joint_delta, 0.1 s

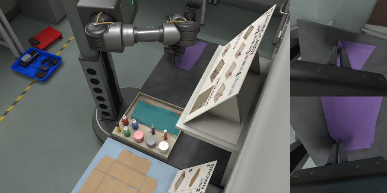R joints 87 -11 -116 105 -68 -12 -49, 364 27 14, 6 -2 -100, 96 -28 6, 6. L joints 88 30 -120 117 -61 -18 67, 429 214 14, 6 -2 -100, 96 -29 6, 9. Torso joints 746. Base. Camera 526 -1145 1253, -18 58 -80, 98 20 -8

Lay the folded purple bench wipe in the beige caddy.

R500502499495502502493502 L499498500493501502496498 B500500500
